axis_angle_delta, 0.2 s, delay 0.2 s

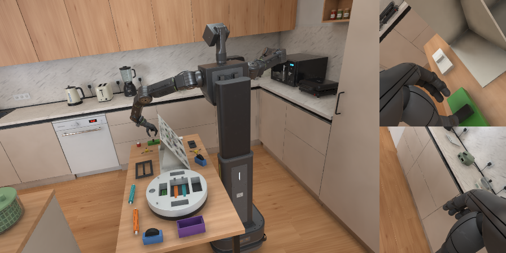R 537 -524 1225, 0 0 -100, 86 51 0, 81, tips 13 -10 103, 18 89 104, 3 90 105, -11 90 102, -24 88 86. L 357 490 918, 0 0 -100, 5 100 0, 27, tips 13 -19 104, 20 -59 105, 5 -59 105, -8 -34 56, -18 -33 50. Base. Camera -1247 525 1661, 89 -19 -41, -26 -96 -11

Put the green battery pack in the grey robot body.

right position: 0.0 0.0 0.0
left position: -0.2 0.2 -2.6; rotation: 0.61 -0.79 0.00 0.5; gripper: 2.6; thumb: 0.0 -0.1 0.0; index: 0.0 0.1 0.0; middle: 0.0 0.1 0.0; ring: 0.0 0.0 0.0; little: 0.0 0.0 0.0
base: 0.0 0.0 0.0
